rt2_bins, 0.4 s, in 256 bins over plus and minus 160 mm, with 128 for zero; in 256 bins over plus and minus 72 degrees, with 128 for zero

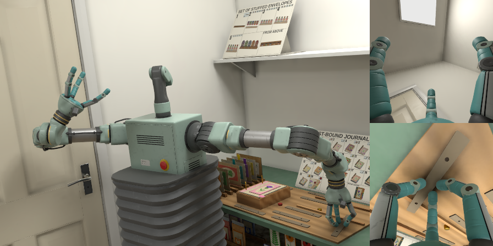R 301 -591 27, 7 -1 -100, -4 100 -2, 19, tips 0 -20 145, 14 10 144, -12 10 144. L -264 77 680, 53 -39 75, 43 -64 -64, 142, tips 0 82 147, 71 -41 147, -71 -41 147. Base. Camera -1237 -1199 756, 74 64 -17, 64 -76 -11

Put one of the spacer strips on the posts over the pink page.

0 140 165 142 128 128 126 254 128 129 128 128 128 128 128 128 129 128 128 128 128 128 128 0 128 128 128 128 128 128 128 128 128 128 128 128
